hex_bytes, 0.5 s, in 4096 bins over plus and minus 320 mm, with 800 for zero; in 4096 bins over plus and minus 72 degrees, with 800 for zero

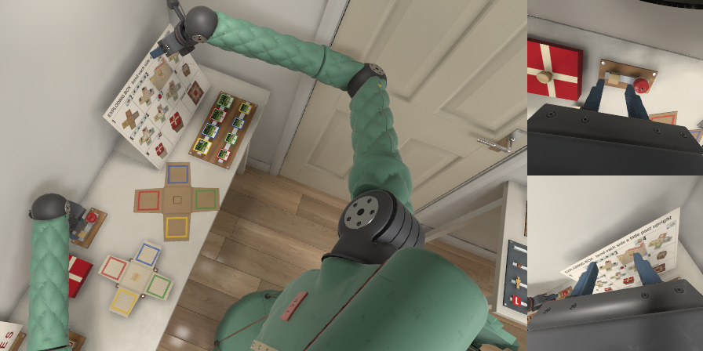R -192 900 774, -59 77 25, 56 17 81, 64. L -443 1203 292, 0 100 -1, 36 1 93, 38. Base. Camera 2076, 11 92 39, 99 -12 0

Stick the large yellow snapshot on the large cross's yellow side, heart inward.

5138439C37BA62774F6C0800800800800800800A7C800800800
